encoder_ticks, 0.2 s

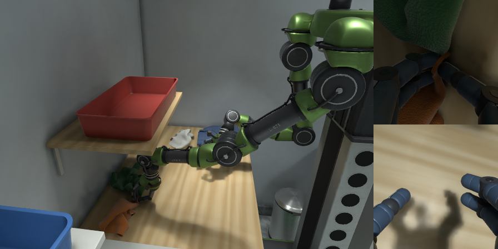R joints 5 -20 124 43 -84 53, 456 -162 112, 66 6 -75, 28 -95 17, 56, tips 0 -37 146, 12 36 147, -12 36 147. L joints -13 40 38 2 -86 12, 731 89 21, 54 -1 -84, -84 1 -54, 0, tips 0 11 145, 12 -5 147, -12 -7 147. Torso joints 631. Base. Camera 390 936 806, 13 -89 -43, -99 -14 0
2105,1816,3458,2540,1093,2651,56,0,-37,146,12,36,147,-12,36,147,1906,2508,2484,2065,1075,2180,0,0,11,145,12,-5,147,-12,-7,147,631,0,0,2048

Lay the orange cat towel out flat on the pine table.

2105,1815,3459,2540,1094,2651,56,0,-37,146,12,35,147,-12,37,147,1901,2428,2649,2055,1017,2187,0,0,-22,125,12,22,131,-12,20,132,631,0,0,2048
